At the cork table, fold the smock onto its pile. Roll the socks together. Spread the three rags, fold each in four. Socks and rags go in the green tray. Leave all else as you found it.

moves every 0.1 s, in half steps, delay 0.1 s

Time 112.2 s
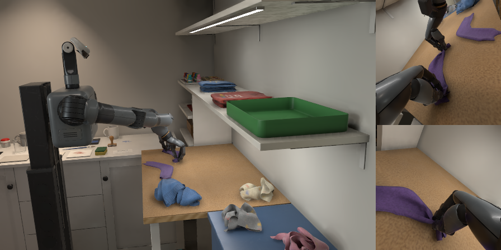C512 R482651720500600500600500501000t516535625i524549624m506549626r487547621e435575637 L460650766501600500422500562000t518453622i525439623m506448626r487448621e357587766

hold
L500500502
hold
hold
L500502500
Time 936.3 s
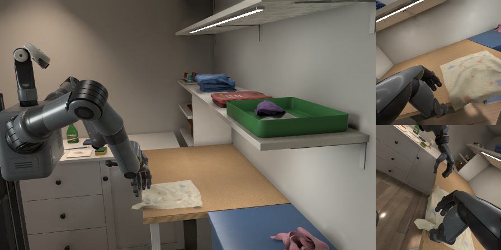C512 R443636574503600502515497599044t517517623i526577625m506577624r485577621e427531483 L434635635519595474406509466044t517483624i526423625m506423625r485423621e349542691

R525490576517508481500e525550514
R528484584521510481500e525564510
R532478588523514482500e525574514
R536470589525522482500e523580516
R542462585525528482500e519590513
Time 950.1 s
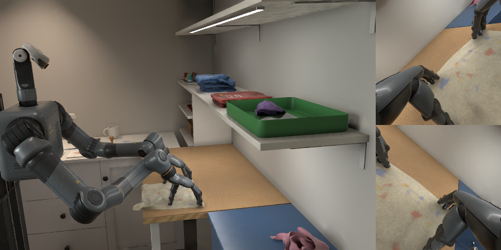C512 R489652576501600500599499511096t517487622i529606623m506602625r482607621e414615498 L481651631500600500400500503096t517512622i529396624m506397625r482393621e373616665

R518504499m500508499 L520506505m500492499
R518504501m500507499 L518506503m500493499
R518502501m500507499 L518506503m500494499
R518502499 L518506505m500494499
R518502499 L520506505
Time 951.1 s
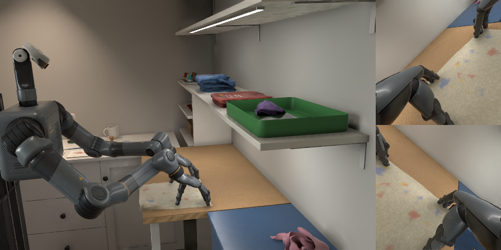C512 R497652576500600500599500511096t516487622i529606623m506608624r482607621e417613501 L489651633500600500400500503096t517512622i529396624m506391624r482393621e379615663

R516504499m500501500 L518506505m500497500
R516504499 L518506505m500497500
R516506499m500502500 L518506505
R518506499 L518506507m500498500
R514504499m500504500 L514506507
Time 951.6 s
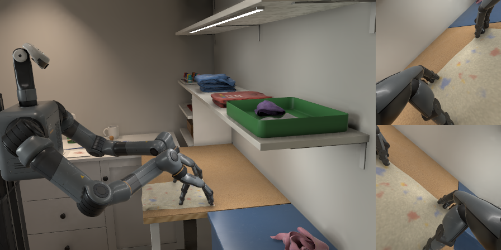C512 R500652576501600501599499511096t517487622i529606623m506605624r482607621e419612502 L492651634501600500400501503096t517513622i529396624m506392625r482393621e382613662

Rm500505500
L504508502
Rm500505500
hold
hold
Rm500502500
Rm500501500
hold
hold
Rm500500499
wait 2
Rm500499500
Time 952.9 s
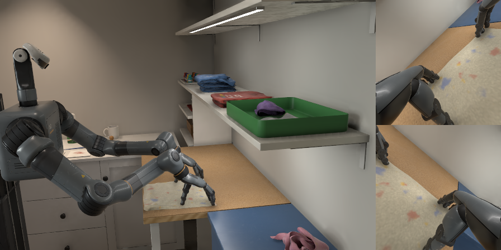C512 R502652576501600500599499511096t517487622i529606623m506609624r482607621e419611503 L494651634501600500400501503096t517513622i529395624m506393625r482393621e383613661

R502504500
hold
Rm500498501
hold
Lm500497499
Rm500498501
Rm500497501
hold
hold
Lm500497500
Rm500497501
hold
hold
hold
Rm500496501 Lm500497501
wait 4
Lm500497499
hold
Rm500496501
hold
Rt500505501i500496501m500495500r500499500 Lt500495502i500501501m500499500r500501500
R500500500t500513502i499489501m500492500r501493500 L502502504t500487502i499507501m500506500r501507500
R500494500t500518502i499485501m500487500r501488500 L502494502t500483501i499511501m500512500r501512500
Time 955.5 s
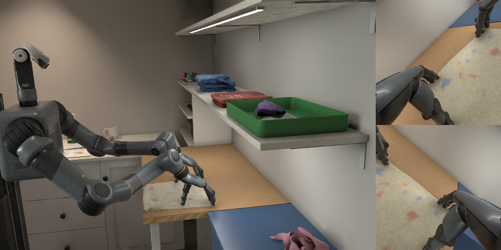C512 R502652576501600500599499511096t517490622i529604624m506607624r482606621e419611503 L494651634501600500400501503096t517511623i529396624m506393624r482394621e383613661

R500482500t500515501i499487500m500488500r501488500 L500484502t500489500i499512500m500512500r501511500
R496470502t500512500i499488500m500488500r501488500 L496472500i499510500m500512500r501511500
R490468499t500511500i499488500m500488500r501488500 L490468501i499510500m500512500r501511500
R484474495t500506500i499494500m500488500r501488500 L484472503t500499498i499511500m500512500r501511500
R480480493t500505500i500495500m500489500r501489500 L478480504t500492500i499510500m500512500r501511500
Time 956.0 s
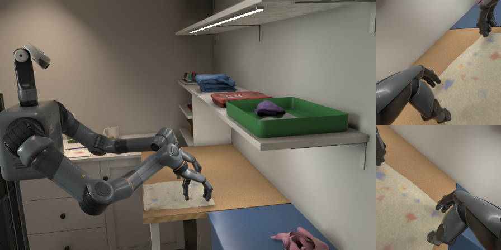C512 R501647576500600501599500511060t517510624i527584625m506589625r484589621e420611502 L493646635500600500400500503069t517496624i527412625m506410624r484410621e384612663

R477484490t500503500i500497500m500495500r500495500 L474484506t500488500i500504500m500505500r500505500
R475486490t500498500i500499500m500499500r500497500 L472486506i500502500m500505500r500505500
R475488490t500506500i500495500m500498500 L470490506t500496500i500504500m500502500
R473492490t500501500i500499500m500498500 L470492506500498500500t500501500i500501500m500501500r500501500
R473494490t500507499i500496500r500499500 L470492504t500499500i500502500m500501500r500501500
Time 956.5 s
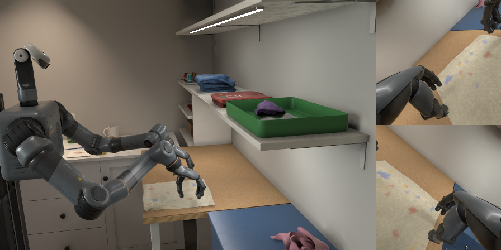C512 R494642573500600501599500511046t517516624i526577625m506579625r485579621e417612498 L485642636500600500400500503047t517486624i526423625m506421625r485421621e378612666

R470494492t500499500i500501500 L470492502500492500500i500499500
R470494492498498500500 L468496502502482500500
R474498494t500497500e491500483 L472498500502480500500
R480500497 L480498499500482498500
R490500497500500500500 L490500499
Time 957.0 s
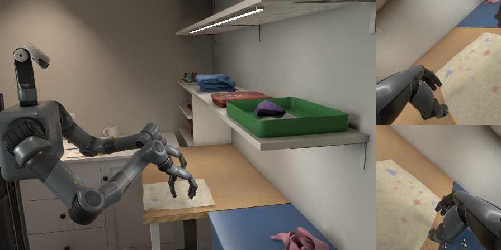C512 R486641571501600500599499512046t517516624i526578625m506578625r485578621e414614493 L477640637501600500400501490046t517485624i526422625m506422625r485422621e371615668

R496500500 L496500500500496500500
hold
hold
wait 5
R498504500 L500504498
R498510502500500498500 L500510498
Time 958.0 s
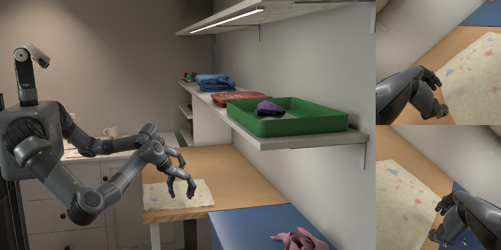C512 R485641571501600500599499512046t517516624i526578625m506578625r485578621e414614493 L476640637501600500401501487046t517485624i526422625m506422625r485422621e370615667

R496516502 L498518500
R494520504 L498522500500502500500
R494522504 L498522500
R494522504 L500522500
R496522504502500498500 L500522500
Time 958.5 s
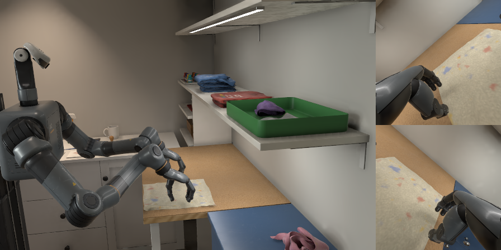C512 R484645571501600500599499512046t517516624i526578625m506578625r485578621e412615493 L476645637501600500401501488046t517485624i526422625m506422625r485422621e369617667

R496522504 L498520498500500498500
R494518502 L498516498
R496512502 L500512500
L500508500
hold
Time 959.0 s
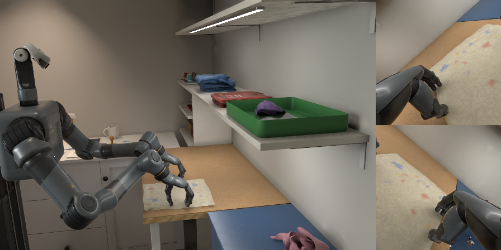C512 R483651572502600501599498512046t517516624i526578625m506578625r485578621e410617493 L476650637502600500401502488046t517485624i526422625m506422625r485422621e367618666

R500500500
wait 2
L500500500
R500504500 L500504500
R500506500 L500506500
R498506500 L500506500
R500504500 L500506500
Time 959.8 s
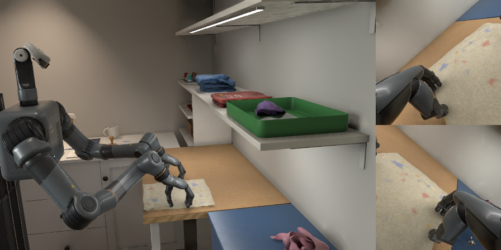C512 R483652572502600501599498512046t517516624i526578625m506578625r485578621e410617493 L476651637502600500401502488046t517485624i526422625m506422625r485422621e367618666

R500506500 L500508500
hold
hold
Rt500505500i500495500m500495500r500495500 Lt500495500i499506500m500505500r500505500
hold
Ri500495500m500495500r500495500 Li499506500m500505500r501506500
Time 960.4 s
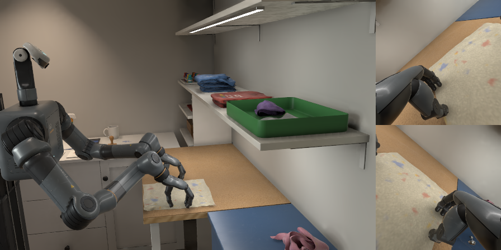C512 R483652572502600501599498512044t516516623i526577625m506577625r485577621e410617493 L476651637502600500401502488045t517485624i526423625m506423625r485423621e367618665

Ri500495500m500495500r500495500 Lt500495500i499507500m500505500r501506500
Rt501505500i500495500m500495500r500495500 Lt500495500i499507500m500505500r501506500
R504508500i500495500m500495500r500495500 Lt500494500i499507499m500505500r501506500
Ri500495500m500495500r500495500 Lt501494500i499509499m500505500r501506499
R502506500t501501500i500495500m500495500r500495500 Lt501494500i500504499m500505500r501506499
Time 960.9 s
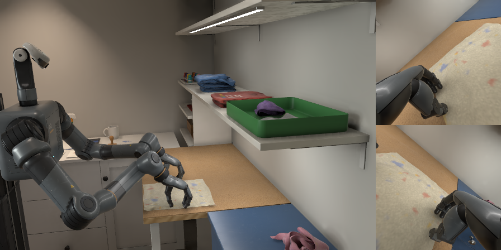C512 R483652572502600501599498512035t516517624i525568625m506569625r485569621e410617493 L476651636502600500401502488034t516481624i526430626m506431625r486433621e367618665

Ri500495500m500495500r500495500 L500510502t501493500m500505500r501506500
Ri500495500m500495500r500495500 Lt501493500m500505500
Ri500495500m500495500r500495500 Lt501497499m500505500r500505500
Ri499495500m500495500r500495500 L502508502m500505500r500506500
Ri499494500m500495500r500494500 Lm500505500
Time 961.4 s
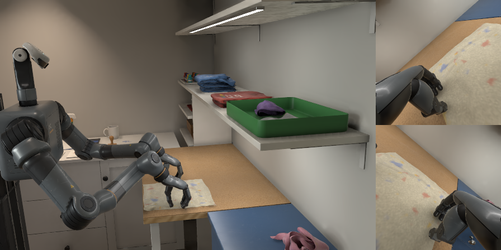C512 R483652572502600501599498512027t516517624i525561625m506561625r486561621e410617493 L476651636502600500401502488026t516479624i525434625m506439625r486441621e367618665

R502508500i499494500m500495500r500494500 Lm500505500r500505500
Ri499494500m500494500r501494500 Lm500506500r501506500
Ri499494500m500494500r501494500 Lt500498500m500504499
R500506498i499493499m500494500r501494500 L498508500t501487498i500506499m500504498r500497500
Rr500495500 L498510500t502476494i499513496m500507496r500496500
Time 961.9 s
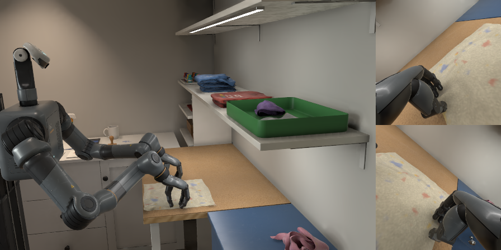C512 R483652572502600501599498512021t516516624i524553625m506554625r487553621e410617493 L476651637502600500401502488022t517478623i525434625m506444625r487449621e367618665

Rt501518497i499493497m500495497 Lt503467489i499518494m500509496
R500508500t502530493i499488494m500492495 Lt503472490r500501500
Rt503537488i499484492m500489494 Li499509497m500507498r500502500
Rt503528490 Lt503481493m500507498r500503500
Rt504525490m500495498 L500506500t503480492i499511496m500508497r500503500
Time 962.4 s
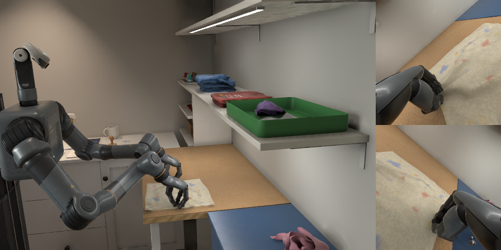C512 R483652572502600501599498512000t516532622i523541621m506545621r487548621e410617493 L476652637502600500401502488000t517461620i524445622m506449623r487447621e367618665

R502504500t505525491m500495499 L500508500t503479491i499512496m500509497r500503500
R502500500t505525491 L502502500m500510497r500503500
Rt505525490 Lt503478490i499513495
R502502500t505526489 Lt503477490i499513495m500510496r500502499
Lt503476490m500510496
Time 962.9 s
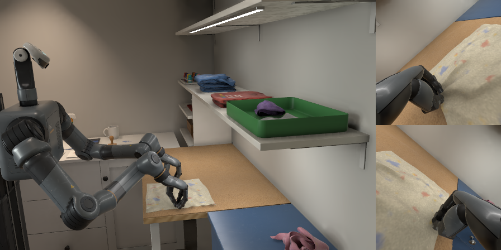C512 R483652572502600501599498512000t515535622i523543622m506543622r487548621e409617493 L476651637502600500401502488000t517462621i524446623m506451624r487451621e367618665

Li499514494
R502500500 L500504500t503475489m500511495
R502494500
R502488500 Li499515494
R502486502 Lm500510495
R502486504 Lt503474489
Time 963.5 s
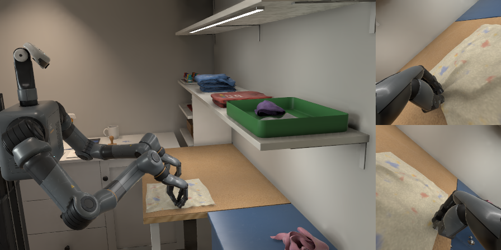C512 R483651572502600501599498512000t516536622i523544623m506543623r487548621e410617493 L476651637502600500401502488000t517462622i524447624m506452625r487452620e367618665

R503490508 Lt503473488
R505492510i499490493m500499497r500504500 Li499515493
hold
Ri499490493
Rt504519492i499490495m500498499
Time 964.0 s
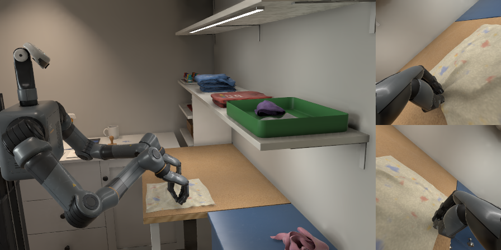C512 R484648574502600501599498512000t516539621i523546623m506546622r487551621e411617494 L476651637502600500401502488000t517462622i524447624m506452625r487452620e367618665

Rt502510496i500494498m500499500
Rt501502499i500499500m500502501
Rt500494501i500503501m500504502
R502502500
Rm500502501
Rt501504499i500497499m500499499
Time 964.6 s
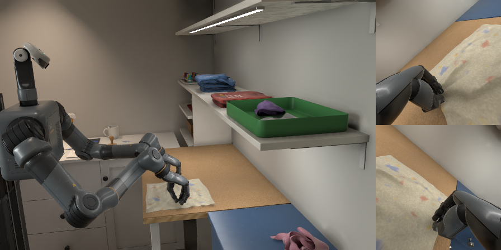C512 R484649574502600501599498512000t516534622i524550624m506550624r487552621e411617494 L476651636502600500401502488000t517462622i524447624m506452625r487452620e367618665

Rt502517494i499490495m500495497
Rt500498502i500502501m500501501
Rt500498503i500506502m500505502r500502500
Rt500491502i501513502m500510501r499510500
Rt500489501i502517501m500513500r499515500
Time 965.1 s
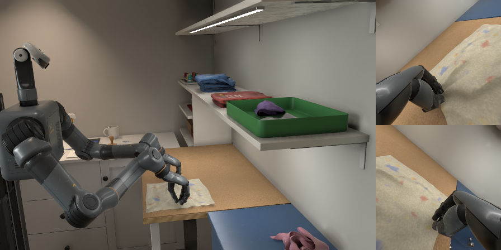C512 R484649574502600501599498512001t516535623i524552625m506552625r487553621e411617494 L476651636502600500401502488000t517462622i524447624m506452625r487452620e367618665

Rt500485500i502518500m500516500r498519500
Rt501483500i502517499m500517500r498518500
Rt501486500i502516499m500518500r499511500
Rm500514500r499510500
hold
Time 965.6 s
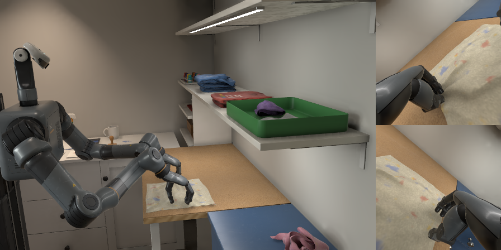C512 R484649574502600501599498512047t517514624i526578625m506576624r485577621e411617494 L476651636502600500401502488000t517462622i524447624m506452625r487452620e367618665

hold
hold
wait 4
R502506502500500502500
R502512502
R502512502498500502500
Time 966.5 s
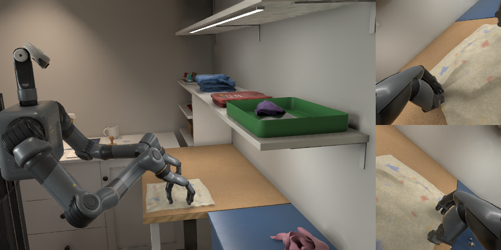C512 R484649574501600501599498512054t517512624i527582624m506582624r484582621e411617495 L476651637502600501401502488000t517462622i524447624m506452625r487452620e367618665

R502512502
R502508502500500502500
hold
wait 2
R500502500
R500504500
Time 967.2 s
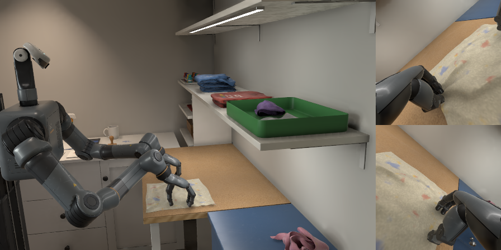C512 R484651574500600500599500512054t517512624i527582624m506582624r484582621e411617495 L476651636502600501401502488000t517462622i524447624m506452625r487452620e367618665

R500506500
R502508500
R500508500
R500508500
hold
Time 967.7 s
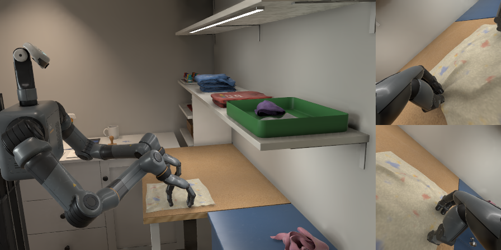C512 R484652574500600500599500512054t517511624i527582624m506581624r484582621e411617495 L476651636502600500401502488000t517462622i524447624m506452625r487452620e367618665

Rm500501501
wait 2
Rt500504500i500497501m500498501r500497500
Rt500505500i500495500m500495500r500495500
hold
Rt500505500i500495500m500495500r500494500
Ri500495500m500499500r501494500
Ri500495500r501494500
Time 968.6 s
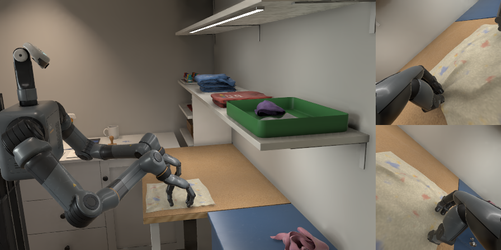C512 R484652574501600500599499512050t517513624i526577625m506580625r485577621e411617495 L476651636502600500401502488000t517462622i524447624m506452625r487452620e367618665

Rt500505500i499495500r501494499
Ri500495500r501494500
R500508500t500505500i499495500m500499500r501494500
Rt500506500i499494500r500495500
Rt500506499i499493499r501494500
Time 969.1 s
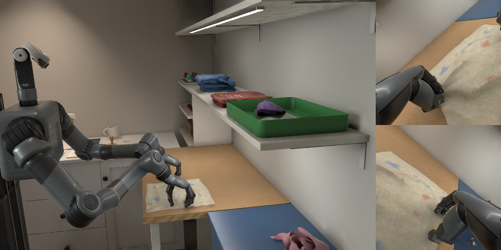C512 R484652574501600500599499512046t516514624i526572625m506580624r486567621e411617495 L476651636502600500401502488000t517462622i524447624m506452625r487452620e367618665

Rt500507499i500498499r501494500
Rt500506499m500501500r500495500
Rt500506500r501494500
Ri500499500r501494500
Rr501494500
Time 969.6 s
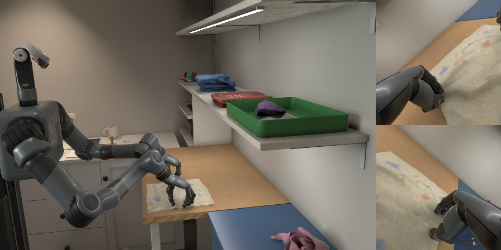C512 R484652574501600500599499512041t516519624i526571625m506581624r486559621e411617495 L476651636502600500401502488000t517462622i524447624m506452625r487452620e367618665

Rt501508499i500496499m500498500r499513500
Rt502520495i499489497m500494499
Rt503531490i499483495m500490498
R500506498t503530490i499484495m500490498r500504499
Ri499489497m500491499r500499499
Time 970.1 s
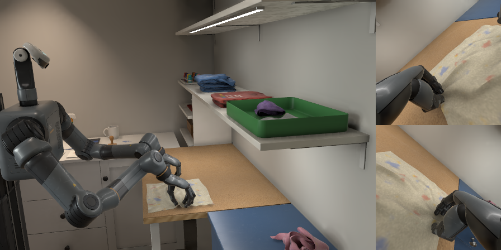C512 R484652574500600500599500512017t518536620i525562622m506577623r486568621e411617496 L476651636502600500401502488000t517462622i524447624m506452625r487452620e367618665

R500506500t501509497i499491498m500493499r500497500
Rt501508497i499489497m500494499r500495500
R500506500t502509497i499488497m500494500r500495500
Rt502510496i499487496m500495500r500496500
Rt502511496i499487496m500495500r500496500
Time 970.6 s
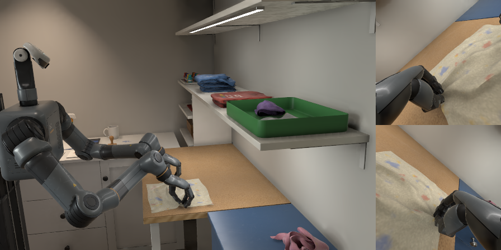C512 R484652574501600500599499512000t518548617i525558623m506567622r486564621e411617496 L476651636502600500401502488000t517462622i524447624m506452625r487452620e367618665

Rt502512495i499486495m500494499r500496500
Ri499485494
Rt502513494i499484494m500493498r500497500
Rt502514494
Rr500498500
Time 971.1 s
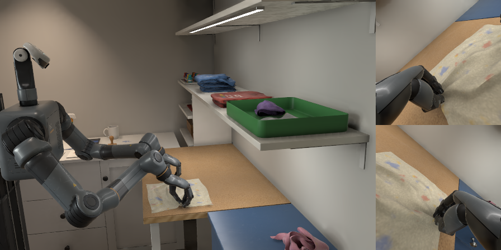C512 R484652575501600500599499512000t518549618i524557624m506564623r486558621e411617496 L476651636502600500401502488000t517462622i524447624m506452625r487452620e367618665

Rt502514493i499483493m500494498r500498500
R498508498t502515492m500493498r500498500 L500502500
R498504496i499482493 L500500500
R498500496 L500494500
R498494498r500499500 L500488500
R498488498t504514493i499483493m500494498 L500484500
R500486498r500499500 L500484500
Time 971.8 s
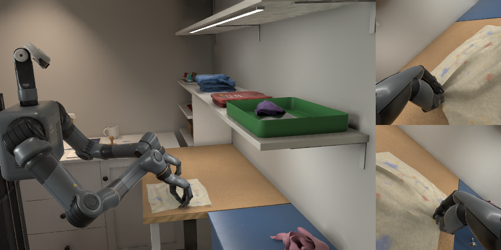C512 R484651574500600500599500512000t515551618i524554624m506560623r487556621e411617495 L476650636502600500401502488000t517462622i524447624m506452625r487452620e367618666

R500484500r500499500 L500484500
R500484502t505514493i499484493m500497499r500499500 L500484502
R502484500r500499500 L500484502
R502484500r500499500 L500484500
R500484500t505515493i499483493 L500486500
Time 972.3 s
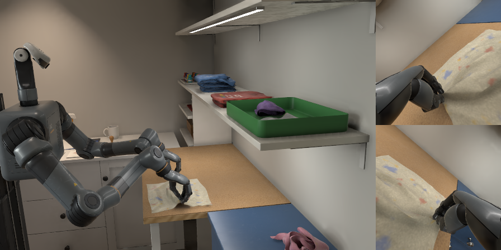C512 R484647574500600500599500512000t515551618i524553624m506558622r487554621e412616496 L476645637502600500401502488000t517462622i524447624m506452625r487452620e368617666

R500484500m500497499 L500486500
R500486500r500499500 L500486500
R500490500t506516492i499482492m500496499 L500490500
Rr500499500 L500494500
Rr500499500
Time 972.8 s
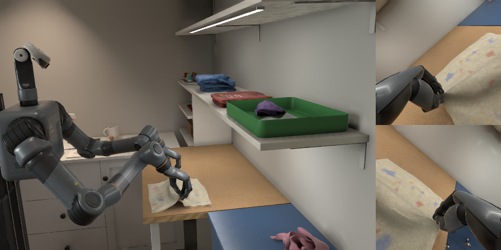C512 R484643574500600500599500512000t515551619i524553625m506558622r487553621e413615496 L476642637502600500401502488000t517462622i524447624m506452625r487452620e369616667

Rt506517491m500496498
Rr500499500
Rm500495498
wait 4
Rt505516492
Rt504509496i499487495m500498499
Rt503501499i499492497m500501500
Rt502494501i500496499m500503501
